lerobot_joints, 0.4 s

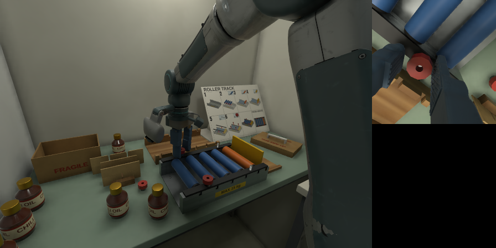R joints 2 16 104 0 59 -26, 526 -18 74, 1 0 -100, -41 91 0, 38. Torso joints 22. Base. Camera 60 212 377, 82 -46 -34, -48 -88 3
{"j1.pos": 2.2, "j2.pos": 15.8, "j3.pos": 104.2, "j4.pos": 0.2, "j5.pos": 59.3, "j6.pos": -26.2, "grip.pos": 42, "t1.pos": 22.2, "forward.pos": 0.0, "left.pos": 0.0, "turn_left.pos": 0.0}

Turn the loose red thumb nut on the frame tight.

{"j1.pos": 3.5, "j2.pos": 14.9, "j3.pos": 105.6, "j4.pos": -0.3, "j5.pos": 59.2, "j6.pos": -82.5, "grip.pos": 42, "t1.pos": 22.2, "forward.pos": -0.1, "left.pos": 0.0, "turn_left.pos": 0.0}
